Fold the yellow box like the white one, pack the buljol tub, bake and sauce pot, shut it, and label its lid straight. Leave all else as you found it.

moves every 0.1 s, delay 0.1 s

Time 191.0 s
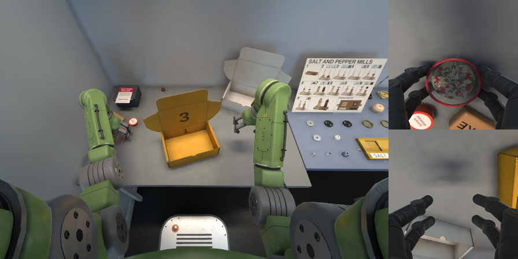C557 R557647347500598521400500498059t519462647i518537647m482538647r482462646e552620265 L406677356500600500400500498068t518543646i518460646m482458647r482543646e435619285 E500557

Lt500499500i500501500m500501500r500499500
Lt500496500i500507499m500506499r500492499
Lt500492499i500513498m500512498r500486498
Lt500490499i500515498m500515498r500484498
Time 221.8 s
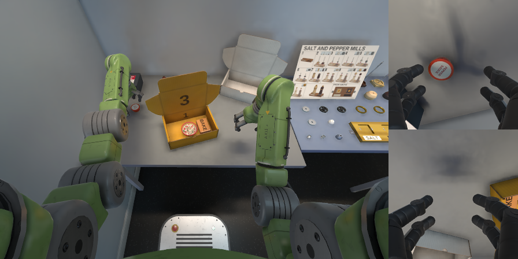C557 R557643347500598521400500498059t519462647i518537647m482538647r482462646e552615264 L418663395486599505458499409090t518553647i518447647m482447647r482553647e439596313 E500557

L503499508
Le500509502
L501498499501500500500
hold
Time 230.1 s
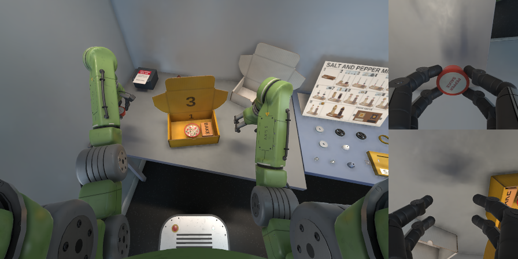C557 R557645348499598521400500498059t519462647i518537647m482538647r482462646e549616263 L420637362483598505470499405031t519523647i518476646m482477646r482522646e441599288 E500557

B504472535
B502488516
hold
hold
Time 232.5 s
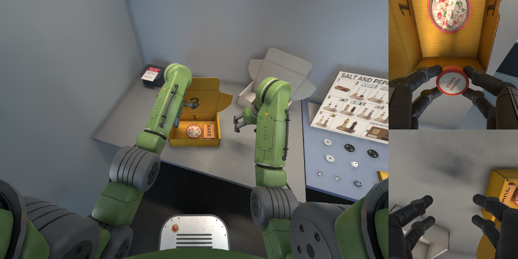C557 R557645347500598521400500498059t519462647i518537647m482538647r482462646e551616264 L478651358482598500498500400030t518522646i518476646m482477646r482521646e464600284 E500557

Lt500492498i501511497m501511497r501491498
Lt500493498i501510497m501510497r501492498
L498499499t500494498i501508498m501508498r501493498
Li501508498m501508498r501493498
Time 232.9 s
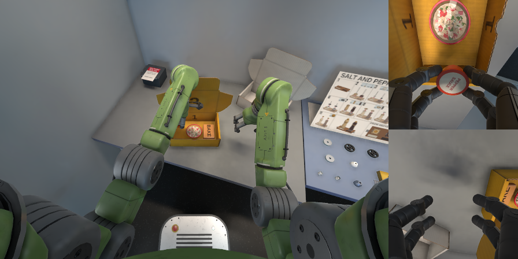C557 R557645347500598521400500498059t519462647i518537647m482538647r482462646e552616264 L482652358483599500499500400030t519522646i518476646m482477646r482521646e467599285 E500557

Li501508498m501508498r501493498
L499499500i501508498m501508498r501493498
hold
hold
hold
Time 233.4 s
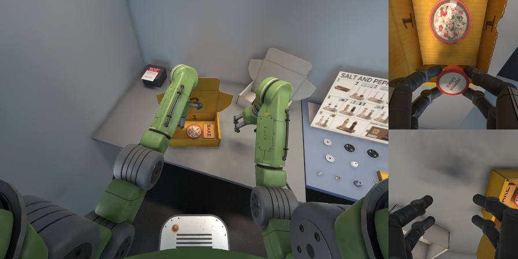C557 R557645347500598521400500498059t519462647i518537647m482538647r482462646e551616264 L482652358483599500499500400031t519522646i518476646m482477646r482521646e466599286 E500557

L499508500
L499517501
L500526503
L500532503
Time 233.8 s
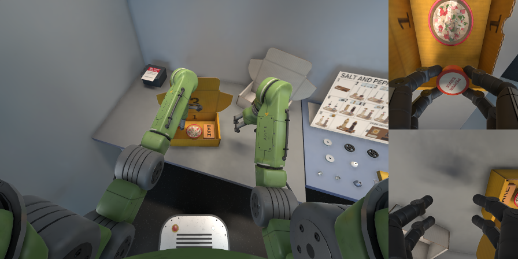C557 R557645347500598521400500498059t519462647i518537647m482538647r482462646e552616264 L482657359483599500499500400031t519522646i518476646m482477646r482521646e466601286 E500557

L499534503i501509498m501509498r501492498
L499532503t499492498i501510497m501510497r501491497
L500523501t499491497i501512496m501512496r501489496
L500513500i501512496m501513496r501489496
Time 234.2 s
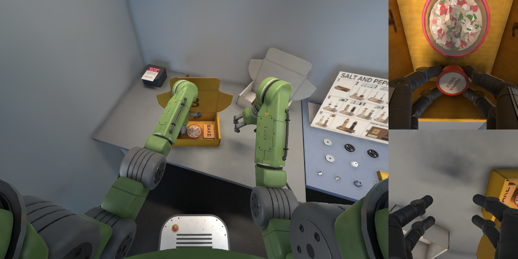C557 R557645347500598521400500498059t519462647i518537647m482538647r482462646e552616264 L482671360483599499499499400030t518522646i518476646m482477647r482521646e467607287 E500557

L500507500t500492497i501510497m501510497r501491497
L500505499t500494498i501508498m501508498r501494498
L500503499i501508498m501508498r501494498
Li501508498m501508498r501493498
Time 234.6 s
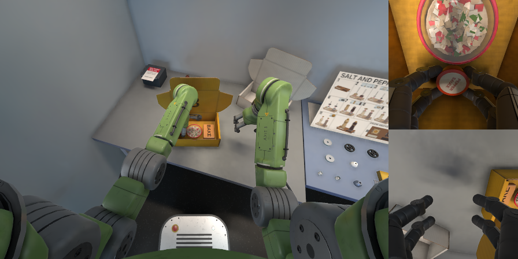C557 R557645347500598521400500498059t519462647i518537647m482538647r482462646e552616264 L482675360483599500499500400030t518522646i518476646m482477646r482521646e467609288 E500557

Li501508498m501508498r501493498
hold
R500499500500499500500t500503500i500497500m500497500r500503500 Lt500495499i501506499m501506499r501494499
R499497504499493500500t500508500i500492500m500492500r500508500 Lt500498500i500502500m500502500r500498500
R499495509498486499500t500512500i500488500m500488500r500512500 Lt500501500i500499500m500499500r500501500
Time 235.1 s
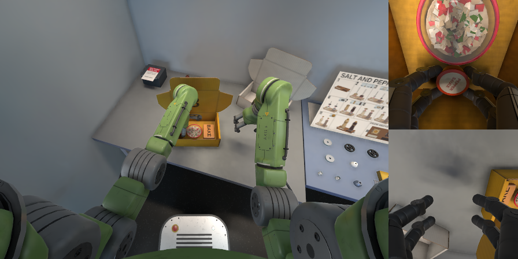C557 R557645348499598521400500496057t519464647i518536647m482536647r482463646e552616264 L482675361483599500499500400031t518523646i518476646m482477647r482522646e467609288 E500557

R499493514498479498500t500512500i500488500m500488500r500512500 Lt500501500r500501500
R499492518497474498500t500502500i500496500m500496500r500503500 Lt500502500i500498500m500498500r500502500
R499491519497472498500t500506499i500491498m500491498r500509499 Lt500502500i500498500m500498500r500502500
R498490519497472498500t500502500i500498500m500498500r500503500 L499498499t500505500i500495500m500494500r500506500
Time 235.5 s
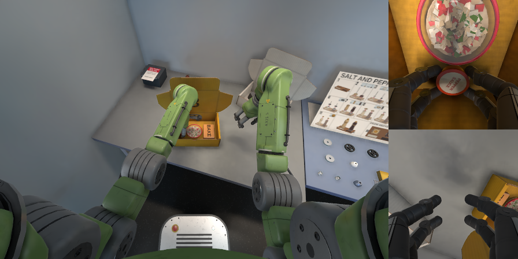C557 R557643354495599515407501464035t519474647i518525647m482526647r482474646e553611272 L482675361483599500499500400035t519525647i518474646m482475647r482524646e467609288 E500557

R498491519497472499500t500504499i500495499m500495499r500505499 L499492498t500505500i500495500r500506500
R498491519497473498500t500500501i500501501m500501501r500500501 L499484497i500497500
R498491519498473497500 L500471496
R498491518499472497500 L499460495500501500500
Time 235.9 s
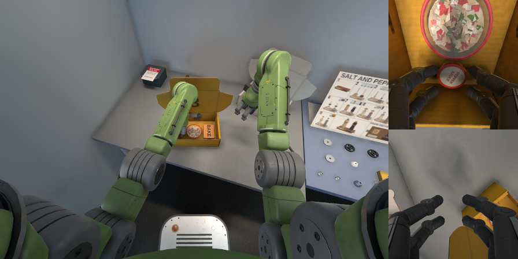C557 R556639363493600507430500429028t519478646i518522646m482522646r482478646e554601283 L482670360483599500499500400045t518530647i518469646m482470647r482529647e466608287 E500557

R498491518499472497500 L496456494500504500500
R498490518500472496500 L491459494499510500500
R498490519500472496500 L484470497499519500500
R498491518500473496500 L477483499498528499500e490505495
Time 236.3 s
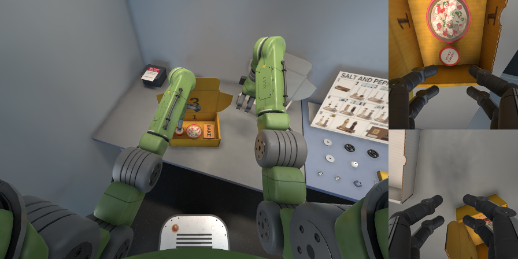C557 R556635371496600503466501406029t519477647i518523647m482523647r482477647e553592293 L479652358484599503488501401045t518530647i518469646m482470647r482530647e465601284 E500557

R498492516500476497500 L474489500498531499500
R498493513500480497500 L474490500498532499500
R499495507500489498500 L475489500499532499500
R499498501 L475489500499532499500
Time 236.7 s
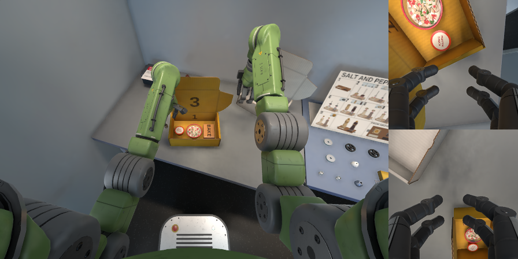C557 R556632378500600501498501400029t519477647i518523647m482523647r482477647e552585301 L469647359488599507444499417045t518530647i518469646m482470647r482530647e461603281 E500557

L475489500499532499500
L474490500499532499500
L475490501498531499500
L475489501498532500500
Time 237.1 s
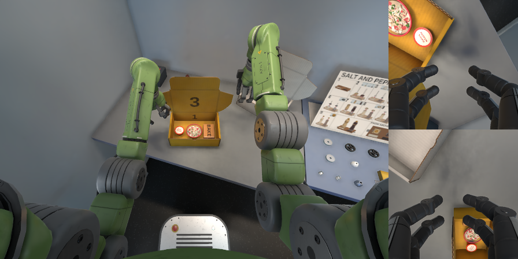C557 R555632378500600501499501400029t519477647i518523647m482523647r482477647e552584302 L458642360494599510412500452045t518530647i518469646m482470647r482530647e455605280 E500557

L475489501498532500500
L475490501498531501500
Re500506503 L475489501498532501500e489490506
L476489501498532500500
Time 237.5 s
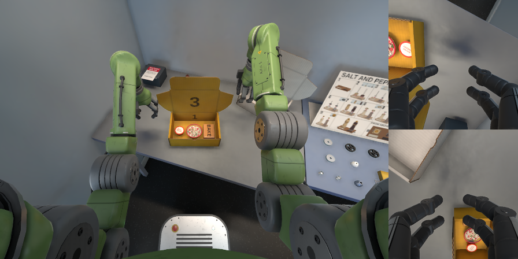C557 R555632378500600501499501400029t519477647i518523647m482523647r482477647e552584302 L447638360499600509400499498045t518530647i518469646m482470647r482530647e451604282 E500557

L477490502498532500500e490490510
L480491503499532501500
L486492505499532501500
L492493508499531501500
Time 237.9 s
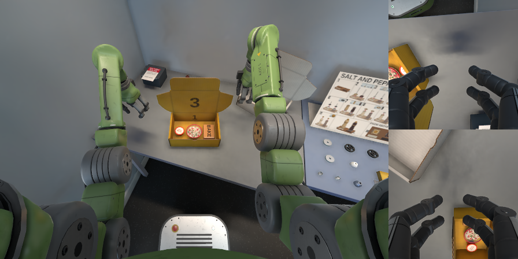C557 R555633378500600501499501400029t519477647i518523647m482523647r482477647e552586302 L438635362502600506411499545045t518530647i518469646m482470647r482530647e446600286 E500557

L498494512499531502500
L504496514499532502500
L510497516500532502500
L513498518500532502500
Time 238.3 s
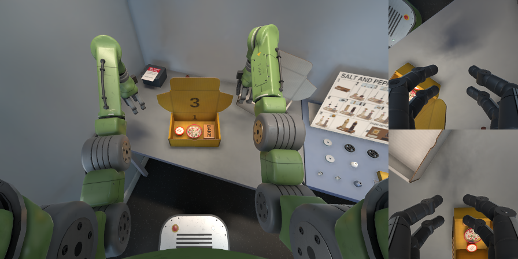C557 R555633378500600501499501400029t519477647i518523647m482523647r482477647e552586302 L438633368502600503442499581045t518530647i518469646m482470647r482530647e445598293 E500557

L515498520500532502500
L516499520500531502500
L515499517500527501500
L512499513500522501500
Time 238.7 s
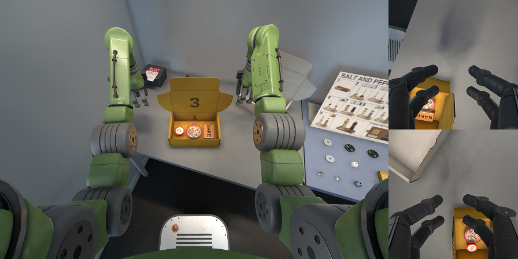C557 R555633378500600501499501400029t519477647i518523647m482523647r482477647e552586302 L444633377501600501485499599045t518530647i518469646m482470647r482530647e448597302 E500557

L506499507501513501500
L502499501501504500500
hold
hold
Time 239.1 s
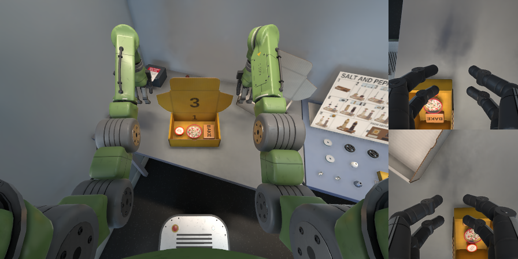C557 R555633378500600501499501400029t519477647i518523647m482523647r482477647e552586302 L447633380500600501501499600045t518530647i518469646m482470647r482530647e449597306 E500557

hold
hold
R486500499501499501500t500506500i500495500m500495500r500506500 L515500498500500499500t500494500i500505500m500506500r500495500
R472500499501499503500 L529500498501500498500t500489500i500511500m500512500r500489500
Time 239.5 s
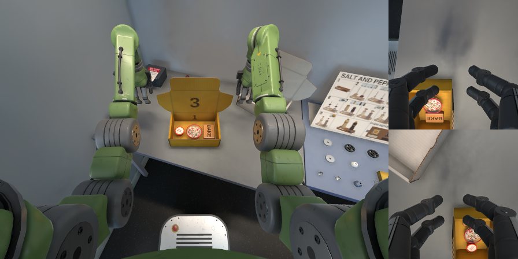C557 R555633378500600501499501400029t519477647i518523647m482523647r482477647e552586302 L447633380500600501501499600045t518530647i518469646m482470647r482530647e449597306 E500557

R469501498500500504500i500495500m500495500 L531500498501500497500t500488500i500512500m500512500r500488500
R472502498500500504500t500505498i500494498m500494498r500506498 L528501498500500495500t500495500i500506500m500506500r500495500
R474501499500500504500t500500499i500499500m500499500r500501500 L527501498500500495500t500496500i500505500m500504500r500495500
R476502499500500504500t500499500 L524501499500500496500t500497499i500504499m500505499r500496499
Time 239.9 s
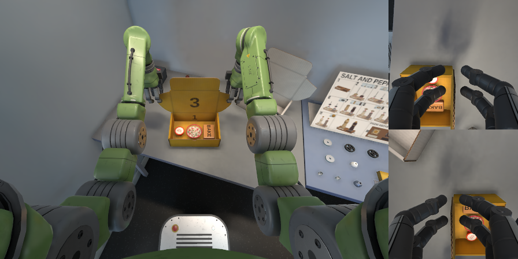C557 R542634378495600502500502400015t519485646i518516646m482516646r482484646e548588302 L461634379506600501501499600023t519519647i518480646m482481647r482520647e453597306 E500557

R486501499m500501501 L515500499500500497500t500493498i500509497m500510497r500490497
R495500499 Lt500499500i500501500m500502500r500499500
Lt500502501i500499501m500498501
Lt500503501
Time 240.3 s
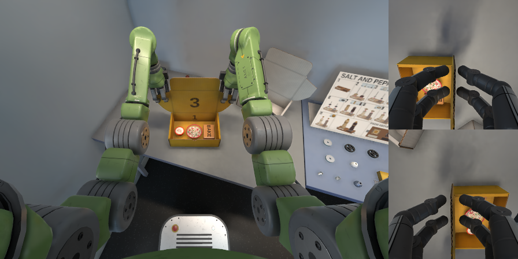C557 R536634378492600501499501400018t519483647i518517647m482517647r482484647e546589302 L466634379509600501501498600013t518515646i518485645m482487646r482514645e456597305 E500557

hold
Lm500499500
Rt500505500i500495500m500495500r500505500 Lt500495500i500504500m500505500r500496500
hold
R500499498t500505500i500495500m500495500r500506500 Lt500495500i500505500m500505500r500495500
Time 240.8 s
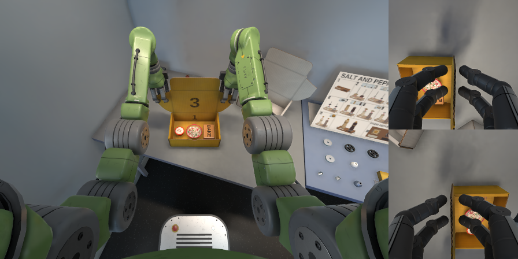C557 R536634379492600501499501400014t519485647i518515647m482515647r482485647e546589302 L466634379509600501501498600014t519514647i518485646m482485647r482515646e455597305 E500557

Rt500505500i500495500m500494500r500506500 Lt500495500i500505500m500506500r500495500
Rt500505500i500495500m500495500r500506500 Lt500495500i500505500m500506500r500495500
Rt500505500i500495500m500494500r500506500 Lt500495500i500505500m500506500r500495500
Rt500505500i500494500m500495500r500501500 Lt500495500i500505500m500501499r500495500
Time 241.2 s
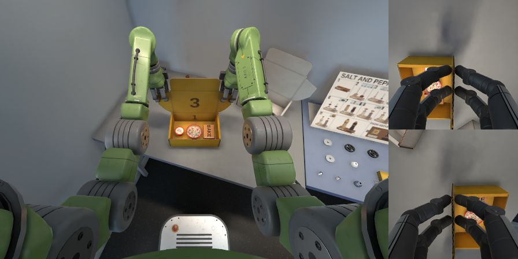C557 R536634378492600502499501400002t519491647i518509647m482509647r482491647e546589302 L466634379509600501501498600002t519508647i518490647m482491647r482509647e455597305 E500557

Rt500503499i500496498m500495498r500505498 Lt500500499i500502500m500501499r500495500
Rt500506496i500490494m500489494r500512494 Lt500496497i500506497m500509496r500494497
Rt500511494i500484491m500484491r500518491 Lt500491495i500513493m500516493r500489494
Rt500511494m500484491r500518491 Lt500488494i500517491m500520491r500485491
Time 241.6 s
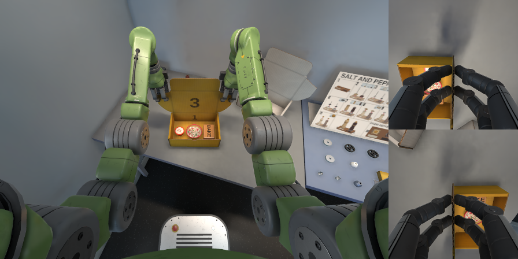C557 R536634378492600501499501400000t519493646i518508646m482507647r482493647e546589302 L466634379509600501501498600000t519508646i518492647m482492647r482507647e455597306 E500557

Lt500488495i500515492m500518491
Rm500485492 L500499498i500515493m500517492
Lt500489495
hold
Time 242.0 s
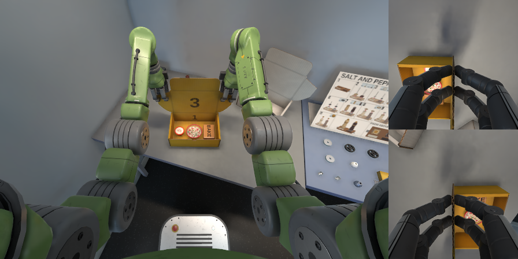C557 R536634378492600501499501400000t519493646i518507646m482507646r482493647e546589302 L466634379509600501501498600000t519507646i518493646m482493647r482507646e455598305 E500557

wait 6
L501499498
hold
hold
hold
R500499497500508501500 L500499496500493500500
R499499494500515501500 L500499494500485500500
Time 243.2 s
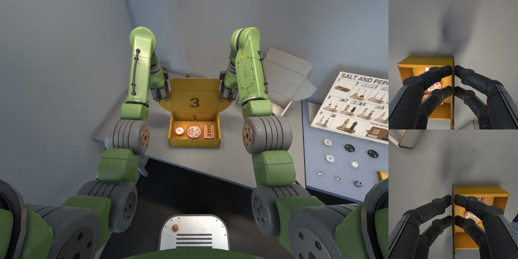C557 R536634378492600502498501400000t519493646i518507646m482507646r482493647e546589302 L466634379509600502499499600000t519507646i518493646m482493647r482507646e456598305 E500557

R499498493501518500500 L501499493500481500500
R499498493501519500500 L501499493500481499500
R498499493500519501500 L501499493500482499500
R498500494500518501500 L502499493500482500500
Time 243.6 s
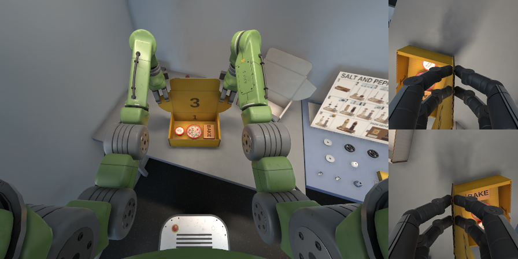C557 R536634376492600505471502404000t519493646i518507646m482508646r482494646e546593299 L466634377509600504473499596000t519507646i518493646m482493647r482507646e456598302 E500557

R498500494500518500500 L503499494500482500500
R497499494500518500500 L503499494500481499500
R497499494500519501500 L503499494500481499500
R496499494500519501500i500487494m500483492r500515492 L503499494500482500500
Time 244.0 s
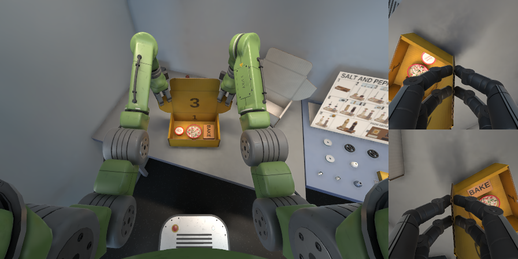C557 R535634374493600507446502416000t519493646i518507646m482508646r482494646e546596297 L467634375508600506447499585000t519507646i518493646m482493647r482507646e456598299 E500557

R496499494500518500500 L504499495500482500500
R496499495500518500500 L504499495500482499500
R496499495500518501500 L504499495500482499500
R495499496500518501500 L504499495500481500500
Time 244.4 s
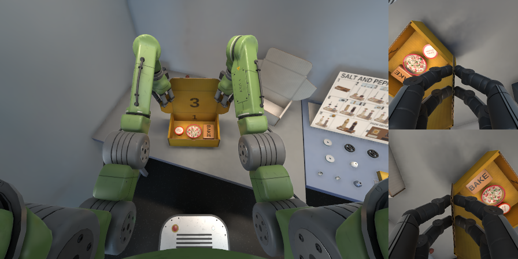C557 R534634372495599509425502434000t519493646i518507646m482508646r482494646e545599295 L469634373506599508427499568000t519507646i518493646m482493647r482507646e457598296 E500557

R495499496500519501500 L505499496500481500500
R495499496500519501500 L505499496500482499500
R495499496500518500500 L505499496500482499500
R495499496500518500500 L505500497500482500500
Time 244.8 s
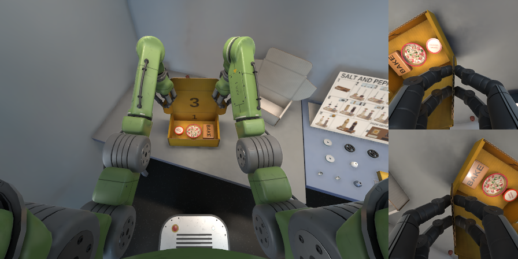C557 R532634371496599510410501457000t518493646i518507646m482508646r482494646e543601294 L471634372504599509411500545000t519507646i518493646m482493647r482507646e458597294 E500557

R495499497500518501500 L505500497500482500500
R495499498500518501500 L505499497500482500500
R495499498500518500500 L505499498500482499500
R494499498500518500500 L505499498500482499500
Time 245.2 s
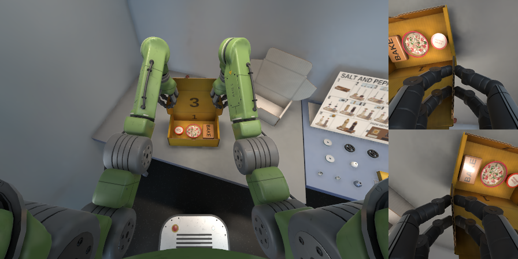C557 R530634371499599510402500483000t518493646i518507646m482508646r482494646e542603294 L473634371502600510402500519000t519507646i518493646m482493647r482507646e459596293 E500557

R494499498500519501500 L505499498501481500500
R495499498502518501500 L505499497502482500500e503492496
R497502492507511500500e497504500 L503502492507490499500e500507483
R499504485513503500500e503517466 L501505485513497499500e497525469
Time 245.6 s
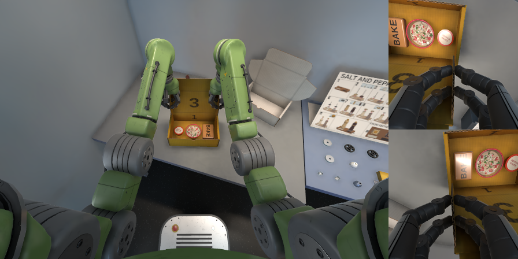C557 R528635370501599512400500509000t518493646i518507646m482508646r482494646e540605294 L475635371499599512400500493000t519507646i518493646m482493647r482507646e461595291 E500557

R500506480517500500500 L500506481516499500500
R500507480518500500500 L500507481517500500500
R500509483517500500500 L500509483517500500500
R500511485516500500500 L500511485516500500500
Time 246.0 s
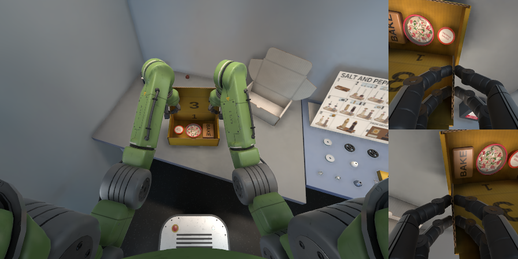C557 R527637364501593536400498509000t518493646i518507646m482508646r482494646e542615279 L475637365500594535400503492000t519507646i518493646m482493647r482507646e459606276 E500557

R500512486516500500500 L500512486516500500500
R501513486516500500500 L500512486517500500500
R501513486517500500500 L500512486517500500500
R500514487517500499500 L500513486517500500500
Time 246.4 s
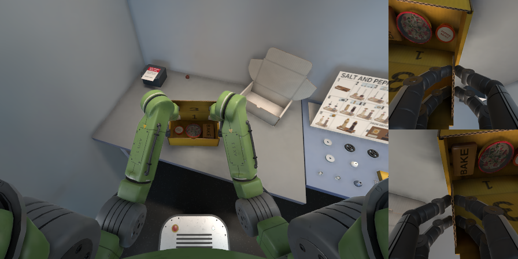C557 R528641359501582557400496508000t518493646i518507646m482508647r482494646e545628262 L475642359500582557400505494000t519507646i518493646m482493647r482507646e455617257 E500557

R500515488517500500500 L500513488517499500500
R501515489517500500500 L500514489517499500500
R501516490517500500500 L500515490517500500500
R501517491517500500500 L500515491517500500500
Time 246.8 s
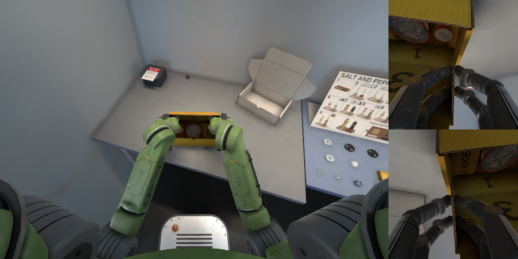C557 R527647355501565576400494507000t518493646i518507646m482508647r482495646e550636243 L475647355500566575400506494000t519507646i518493646m482493647r482507646e450625240 E500557

R501518492517501500500 L500516492517500499500
R500517494516501500500m500482491r500514493 L500515493516500499500
R500511496510500500500 L500509496510500500500
Re503499494 L501503499504500500500e497510496
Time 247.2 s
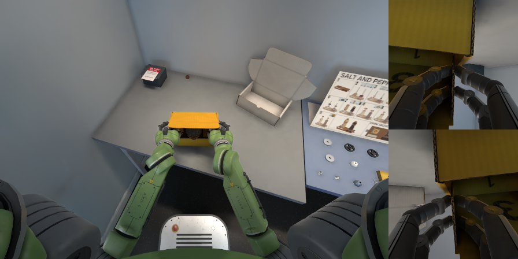C557 R527653352502547588400493506000t518493646i518507646m482508647r482495646e557639229 L475654353500547588400507496000t519507646i518493646m482493647r482507646e444629228 E500557

Rm500481490
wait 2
L500499499
hold
Rt500505498i500493497m500491496r500507497
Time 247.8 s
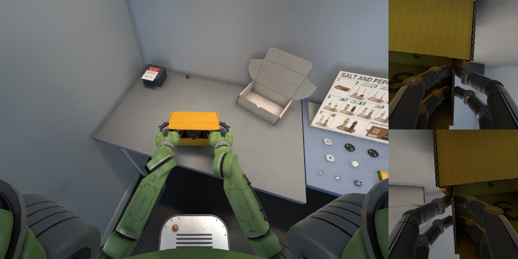C557 R527653352502546589400493506000t518493646i518507646m482508646r482494646e557638227 L475653353500546589400507496000t519507646i518493646m482493647r482507646e444631227 E500557

Rt500499500i500499500m500499500r500501500
Ri500501500m500501500r500499500
Rt500499500i500502500m500501500r500499500
R500501500t500499500i500503500m500502500r500498500
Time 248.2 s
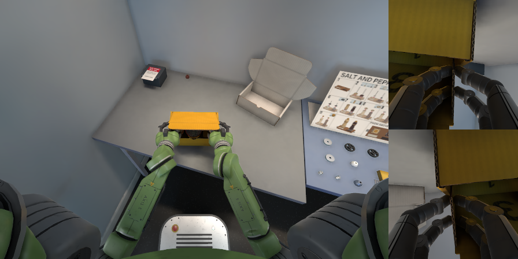C557 R527653352502546589400493506001t518491646i518508646m482510647r482493647e557638227 L475653353500546589400507496000t519507646i518493646m482493647r482507646e444631227 E500557

Rt500498500i500503500m500502500r500497500
Rt500491499i500509500m500509499r500490499
Rt500484499i500514500m500513499r500485499
Rt500480500i500518501m500517500r500481500
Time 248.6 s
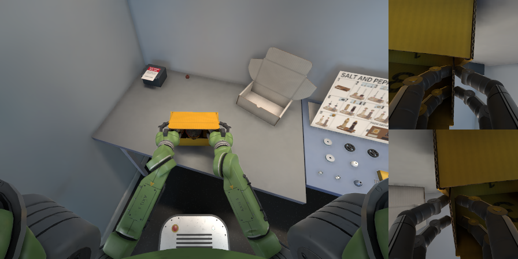C557 R527653352502546589400493506013t518485646i518513646m482515646r482487646e557638227 L475653353500546589400507496000t519507646i518493646m482493647r482507646e444631227 E500557

Rt500482501i500519501m500518501r500480501
Rt500487500i500517500m500516500r500483500
Rt500493500i500511500r500489500
hold
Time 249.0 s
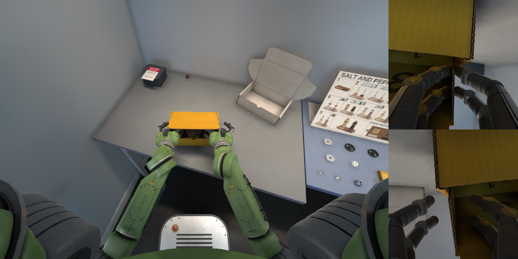C557 R527653352502546589400493506055t518463646i518534647m482535647r482465647e557638227 L475653353500546589400507496000t519507646i518493646m482493647r482507646e444631227 E500557

Rm500502500
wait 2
R500497496
R500493488
R500489480
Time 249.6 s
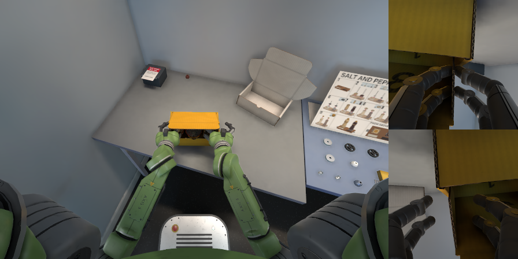C557 R527653352502545589400493506060t518462646i518538647m482538646r482462646e558638227 L475653353500546589400507496000t519507646i518493646m482493647r482507646e444631227 E500557

R500486475
R509487477500502499500
R525491485500505497500
R537496493501507496500
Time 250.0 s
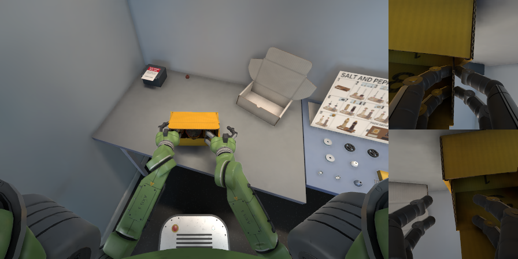C557 R529648342503546589400493507060t518462646i518538647m482538646r482462646e563635220 L475653353500546589400507496000t519507646i518493646m482493647r482507646e444631227 E500557

R543498498501509496500
R539495502494508495500
R526488508483504494500
R514483512474500495500
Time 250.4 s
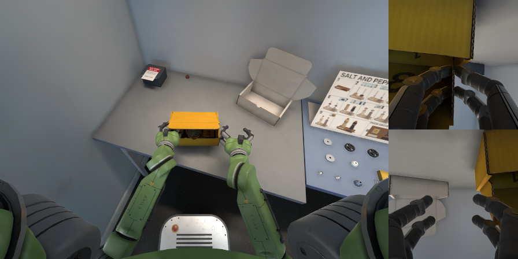C557 R546646341515547587402500518060t518462646i518538647m482538646r482462646e559633215 L475653353500546589400507496000t519507646i518493646m482493647r482507646e443631227 E500557

R506480515470499496500
R500477515469498497500
R495472515468497499500
R484468512471496503500
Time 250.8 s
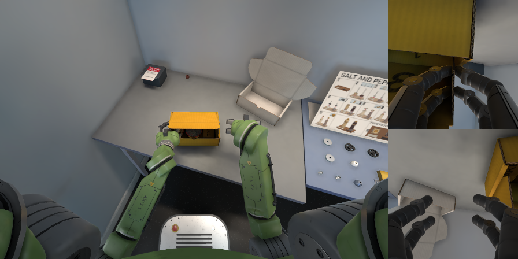C557 R550639346519577561402513514060t518462646i518538647m482538646r482462646e550630242 L475653353500546589400507496000t519507646i518493646m482493647r482507646e444631227 E500557

R469466507476496508500
R457473499483496509500
R450483491492497508500
R448491485498498506500
